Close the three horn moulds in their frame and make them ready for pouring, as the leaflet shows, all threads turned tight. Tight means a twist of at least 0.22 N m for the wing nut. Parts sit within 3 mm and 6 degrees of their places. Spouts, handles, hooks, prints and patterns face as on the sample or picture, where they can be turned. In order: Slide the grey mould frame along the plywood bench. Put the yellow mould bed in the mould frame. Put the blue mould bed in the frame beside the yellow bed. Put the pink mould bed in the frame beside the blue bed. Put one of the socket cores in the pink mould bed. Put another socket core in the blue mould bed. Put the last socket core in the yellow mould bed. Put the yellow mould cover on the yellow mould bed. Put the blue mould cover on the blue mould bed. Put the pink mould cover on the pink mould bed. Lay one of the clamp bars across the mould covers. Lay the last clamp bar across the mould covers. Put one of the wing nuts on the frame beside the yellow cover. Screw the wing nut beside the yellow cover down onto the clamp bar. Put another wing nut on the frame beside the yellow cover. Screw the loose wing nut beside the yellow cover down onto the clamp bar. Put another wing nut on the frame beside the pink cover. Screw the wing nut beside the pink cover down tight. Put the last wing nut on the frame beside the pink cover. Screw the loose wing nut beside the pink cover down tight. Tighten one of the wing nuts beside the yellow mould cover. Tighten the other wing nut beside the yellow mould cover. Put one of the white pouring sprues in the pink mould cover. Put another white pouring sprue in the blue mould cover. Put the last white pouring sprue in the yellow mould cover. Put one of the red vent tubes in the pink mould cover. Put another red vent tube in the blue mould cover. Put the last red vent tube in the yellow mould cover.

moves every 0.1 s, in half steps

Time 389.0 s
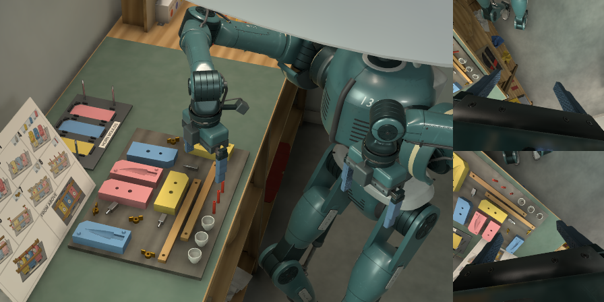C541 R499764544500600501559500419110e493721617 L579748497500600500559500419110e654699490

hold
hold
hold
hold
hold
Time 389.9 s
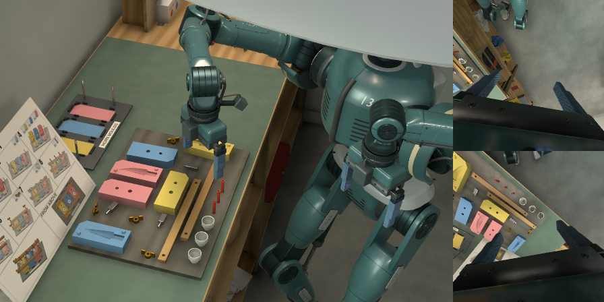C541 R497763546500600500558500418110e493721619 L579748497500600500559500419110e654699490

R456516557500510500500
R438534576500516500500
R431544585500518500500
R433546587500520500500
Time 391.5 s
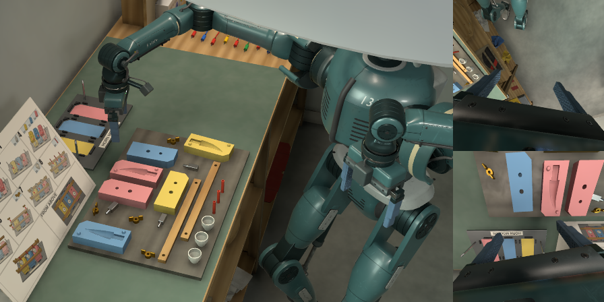C541 R439801620500600500493500400110e493743671 L579748497500600500559500419110e654699490

R433544585502522501500e499516502
R431546585502522501500e498514493
R432548583499518502500
R438550576499516502500
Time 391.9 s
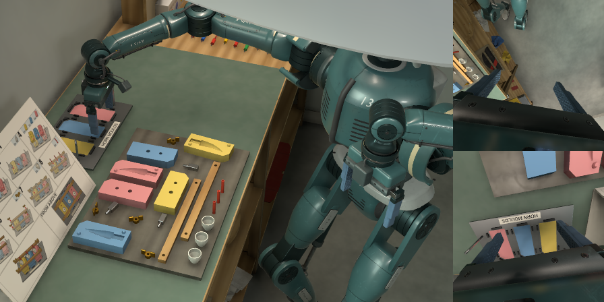C541 R424812638500600500478500402110e493746670 L579748497500600500559500419110e654699490

R458550556501512503500
R476546528501506503500
R489532509
R497518501500500500500
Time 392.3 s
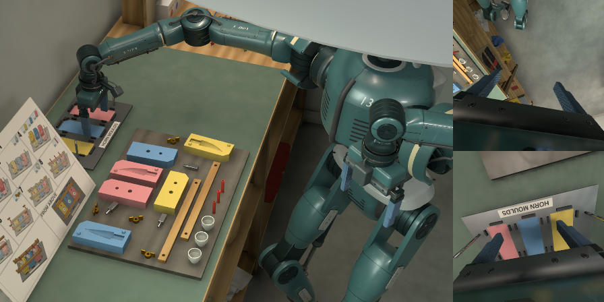C541 R420820644500600500474500403110e491751666 L579748497500600500559500419110e654699490

R500508500
hold
hold
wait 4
R503506499
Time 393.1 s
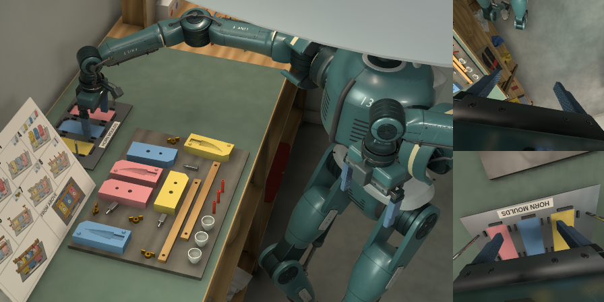C541 R420821644500600500474500404110e491751665 L579748497500600500559500419110e654699490

R503514497
R503526497501502498500
R503530499
R500524500
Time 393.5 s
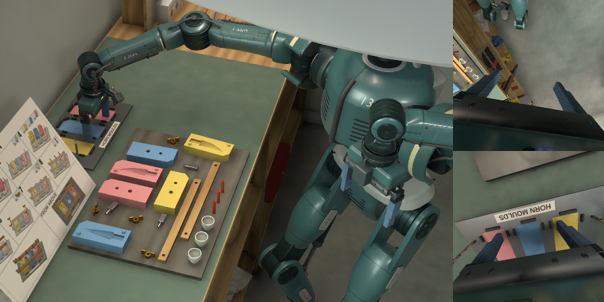C541 R420826644501600500473500404110e490753664 L579748497500600500559500419110e654699490

R500514500
hold
hold
R500500500500500500460
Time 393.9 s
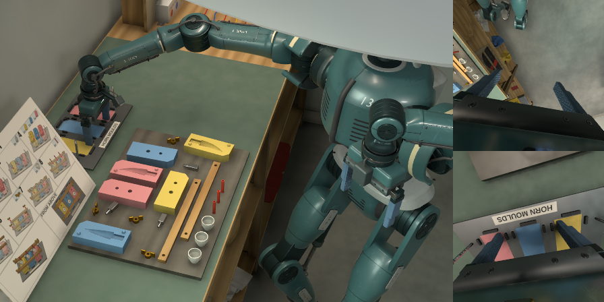C541 R420828644501600500473500404110e490754664 L579748497500600500559500419110e654699490

R500500500500500500460
R500500500500500500460
R500500500500500500460
R500500500500500500490
R500500500500500500490
R500500500500500500490
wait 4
R501500503
R502500507
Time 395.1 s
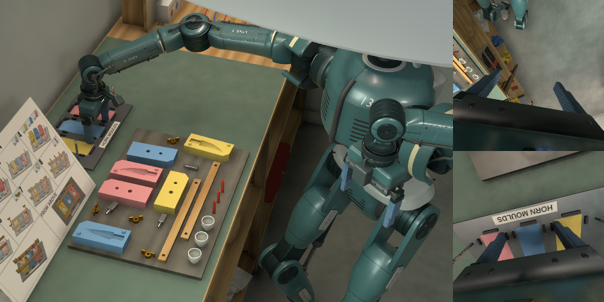C541 R420828644501600500473500404098e490754664 L579748497500600500559500419110e654699490

R505500516
R509500528
R515500543
R518500559
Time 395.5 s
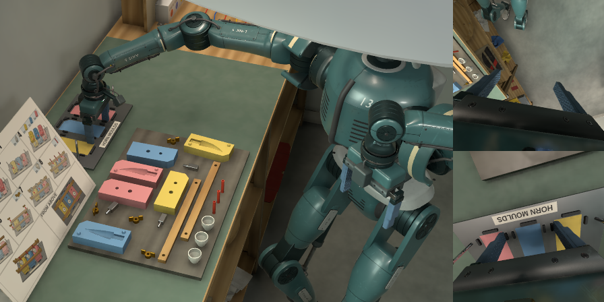C541 R421828644500600499474498403098e491753667 L579748496500600501559500419110e654699490

R522500573
R524500584505504497500
R523500588
R523500588
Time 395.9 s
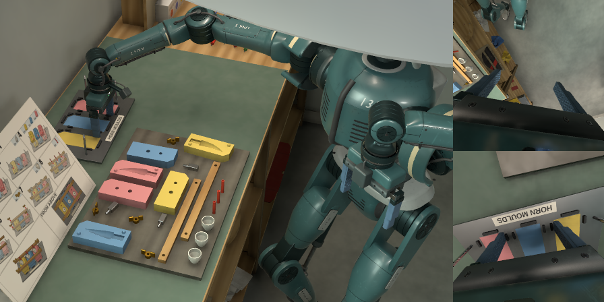C541 R424827652500600496478497403098e495753674 L579748496500600501559500419110e654699490

R522502585
R523502588
R522502590
R522502592
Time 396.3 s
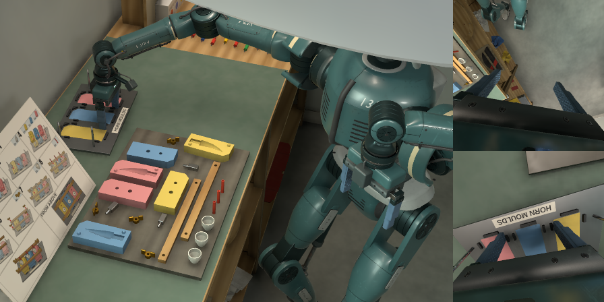C541 R427827661500600496479496402098e498752680 L579748496500600501559500419110e654699490

R524502592
R524502591
R525502589
R526506585510512495490
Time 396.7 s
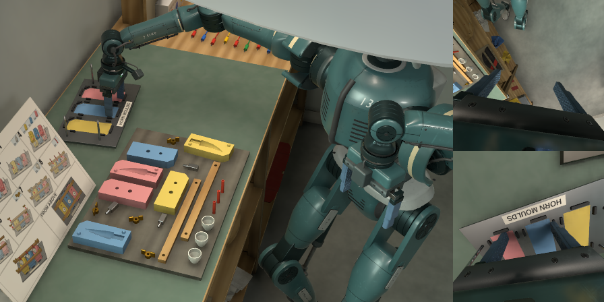C541 R429827674497600495476494403086e503752687 L579748497500600500559500419110e654699490

R527506558511508491460
R524504535508506494460
R518502516504506495460
R515502505502506494460
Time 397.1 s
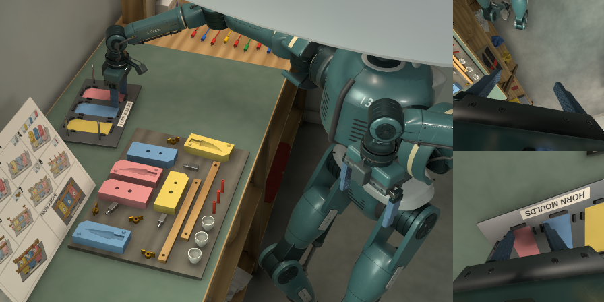C541 R431827681498600498475498403056e505752689 L579748497500600500559500419110e654699490

R513502506504506495460
R512502515504504495460
R514502522504504495462
hold
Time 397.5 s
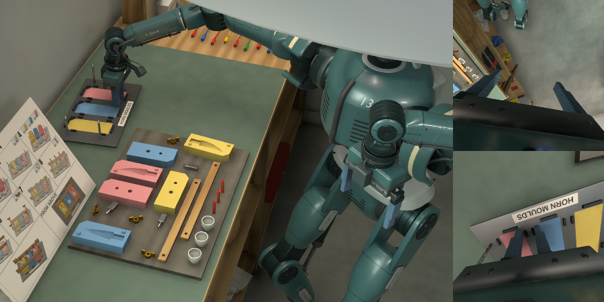C541 R431827677499600497476497403021e504752688 L579748497500600501559500419110e654699490

R500500506500500500500
hold
hold
hold
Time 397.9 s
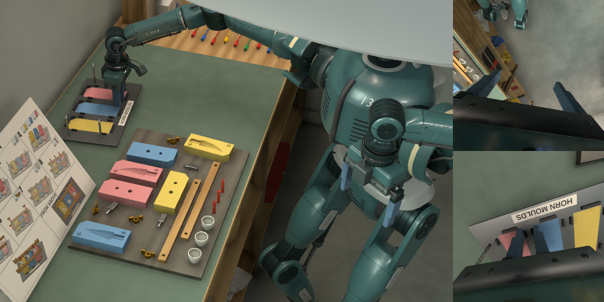C541 R432827678499600496478496403020e504752688 L579748497500600500559500419110e654699490

hold
R500500506502504501510
R500500506502504501506
hold
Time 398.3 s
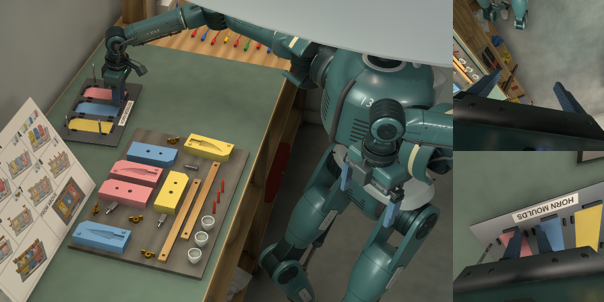C541 R432827678498600497477496403027e505752689 L579748497500600500559500419110e654699490

hold
hold
R500496500503502499500
R499490502
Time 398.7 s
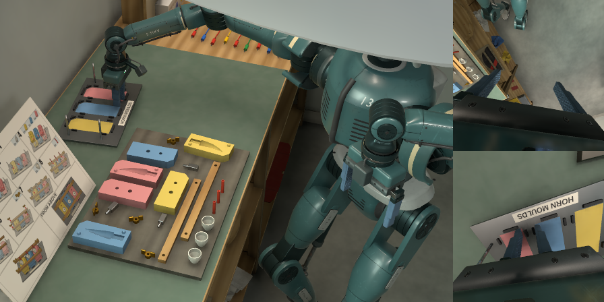C541 R432827678499600498476498403026e504752688 L579748497500600500559500419110e654699490

R503486505503502499500
R512488515503504499513
R522492529503504497500
R528496541
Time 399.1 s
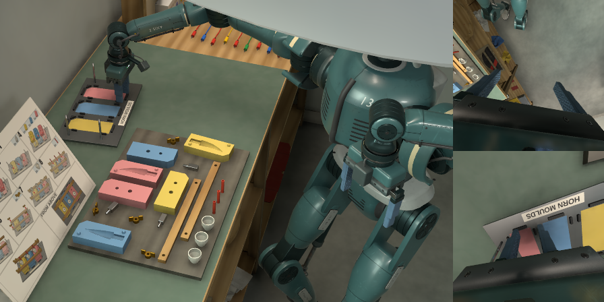C541 R435824683500600500473500404039e507751691 L579748497500600500559500419110e654699490

R531498546
R527500551
R518500553
R502500549
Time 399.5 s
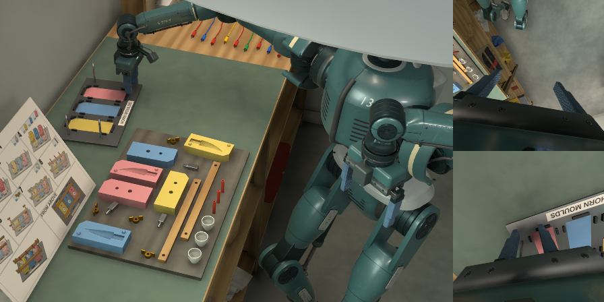C541 R440824694500600500473500404039e512750696 L579748497500600500559500419110e654699490

R480500535
R468500521
R472502509502500501500
R482500504
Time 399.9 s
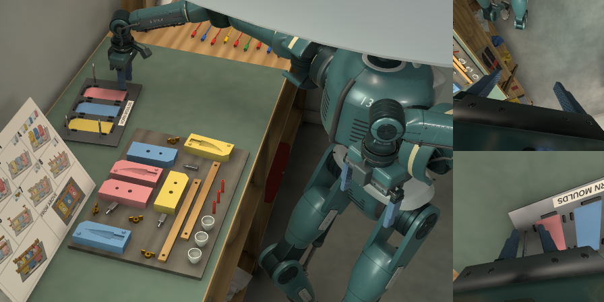C541 R434824698500600500473500404039e507752692 L579748497500600500559500419110e654699490

hold
hold
hold
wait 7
R499502497
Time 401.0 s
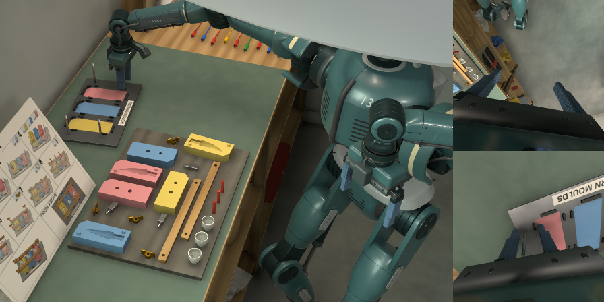C541 R434824698500600500473500404039e506752691 L579748497500600500559500419110e654699490

hold
R500500500
hold
R500500500
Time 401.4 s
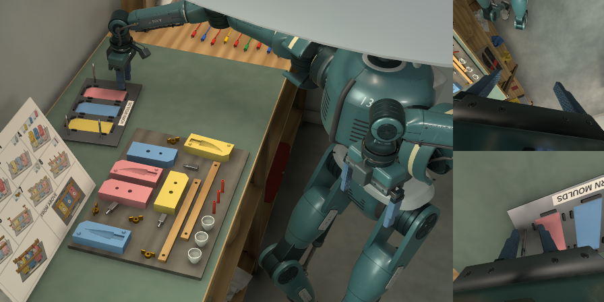C541 R433824698500600500473500404039e506752691 L579748497500600500559500419110e654699490

R499506497498500499500
R499514497498498499500
R498516499
R500512500
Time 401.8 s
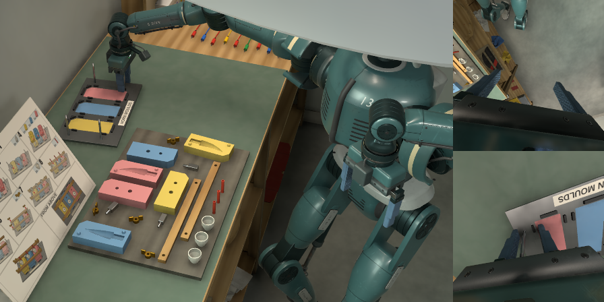C541 R433827698500600500474500403039e505753689 L579748497500600500559500419110e654699490

R500508500
hold
hold
R500500500498500499460
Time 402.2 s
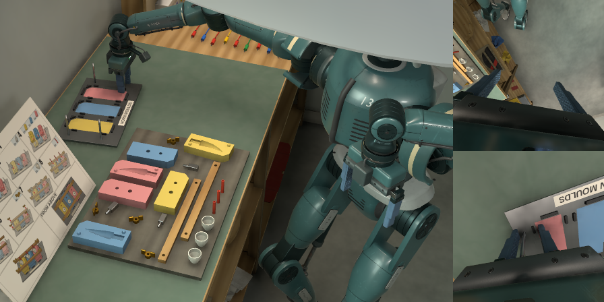C541 R433828698500600499474500403039e505753689 L579748497500600500559500419110e654699490

hold
hold
hold
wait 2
R503498505
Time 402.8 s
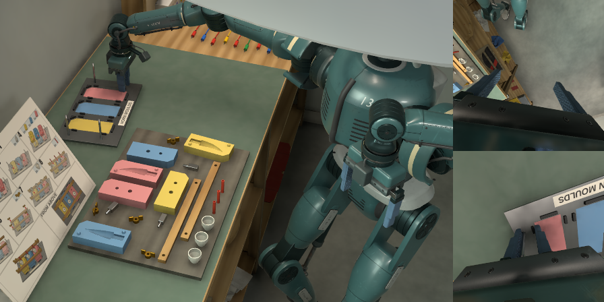C541 R433828698501600499474499403026e505753689 L579748497500600500559500419110e654699490

R506498508502502501500
R509498516502504501500
R516498527501506498500
R525498540501510498500
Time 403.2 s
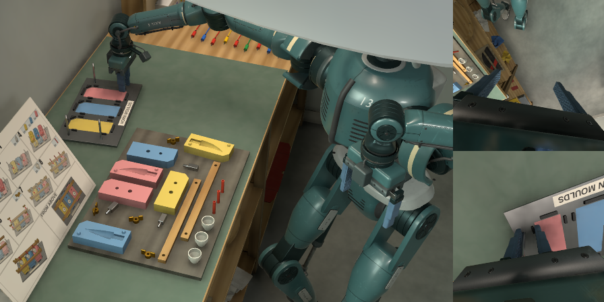C541 R433828698500600497473497404026e506753690 L579748497500600500559500419110e654699490

R532498555503512497500
R539498566506514496500
R543498578508514496500
R543498580507514498500
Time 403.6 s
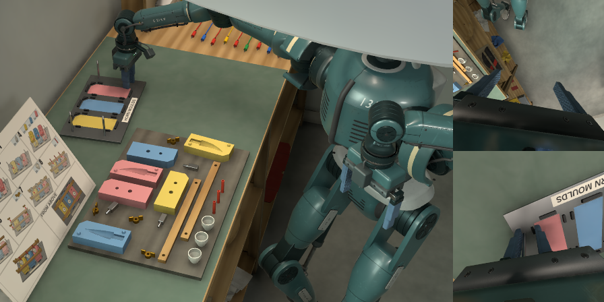C541 R437828702499600495468494405026e509752693 L579748496500600501559500419110e654699490

R543498584509516497500
R544498582510516495500
R545498580509516497500
R546498577505514497500
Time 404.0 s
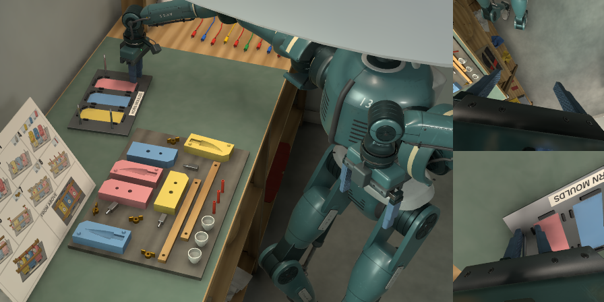C541 R442828710498600495461495408026e513751697 L579748497500600501559500419110e654699490

R552498579508516494500
R554498577510516495500
R557498576509516497500
R499500497497500501500
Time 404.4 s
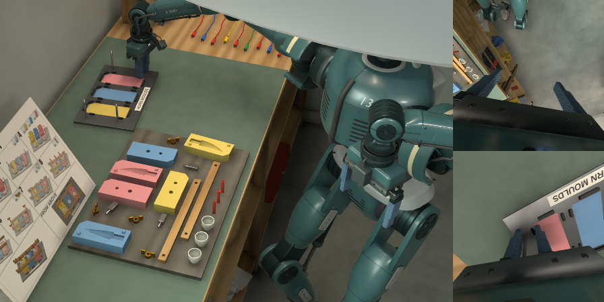C541 R446828715499600495458495410026e516750700 L579748497500600500559500419110e654699490

hold
hold
hold
hold
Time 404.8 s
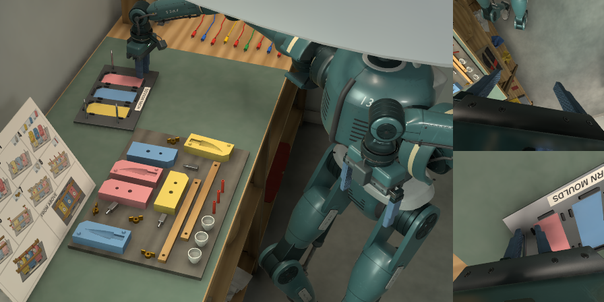C541 R446828715499600495458495410026e516750700 L579748497500600500559500419110e654699490

R499500497499500502511
hold
hold
hold
R500498500
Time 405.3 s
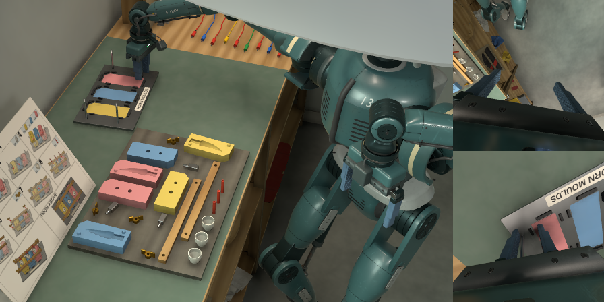C541 R446828714498600495458495409037e516750700 L579748497500600500559500419110e654699490

R499494502501500498500
R501488503503500499500
R507484498504500499500
R515480492505500497500
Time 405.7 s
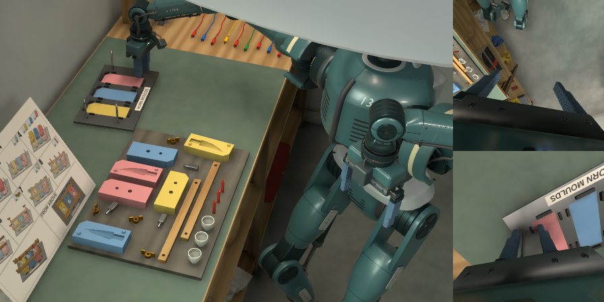C541 R446825714499600497458496409037e517749701 L579748497500600500559500419110e654699490

R530484480505506497500
R539492465503516499481
R527496452501540498500
R504496444500564500500
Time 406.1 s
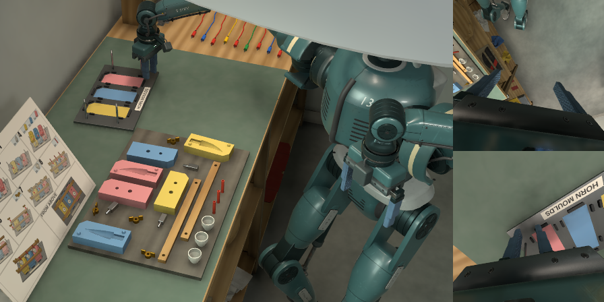C541 R452823707500600499445499417024e525747705 L579748497500600500559500419110e654699490

R486496441498576499500
R480496440498580499500
R479500442500580500500
R479502449501578498500
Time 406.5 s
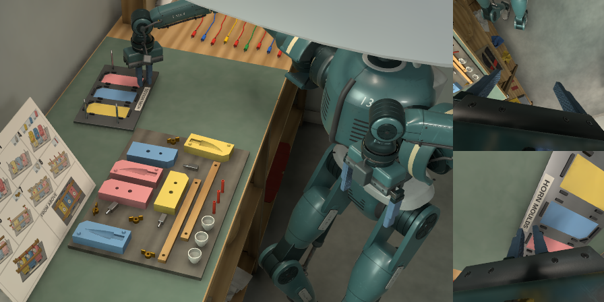C541 R449822695500600500408500461018e521747703 L579748497500600500559500419110e654699490

R477502456498576499500
R479504463500572500500
R484504473500554500500
R489502482500532500500
